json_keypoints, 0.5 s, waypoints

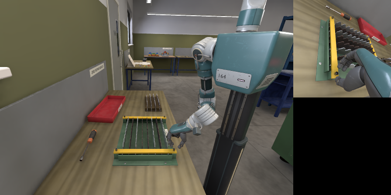R 269 -77 83, 0 -1 -100, 54 -84 1, 21, tips 15 29 124, 24 65 125, 6 65 125, -10 40 66, -21 39 60. Base. Camera 669 304 553, -47 -80 -38, -86 50 2
{"arm": {"points": [269.0, -76.5, 202.9, 258.3, -60.3, 82.7, 280.5, -94.6, 83.0], "thumb": [14.8, 28.9, 124.0], "index": [23.8, 64.5, 125.1], "middle": [6.3, 64.9, 125.3], "ring": [-9.7, 40.5, 66.1], "little": [-21.2, 38.9, 59.6]}, "base": [0.0, 0.0, 0.000]}

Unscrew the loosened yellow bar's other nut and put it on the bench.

{"arm": {"points": [270.2, -79.5, 180.3, 259.2, -63.3, 60.2, 281.7, -97.4, 60.4], "thumb": [14.8, 29.0, 124.0], "index": [23.8, 63.7, 125.1], "ring": [-9.7, 40.8, 65.4], "little": [-21.4, 39.3, 59.3]}}
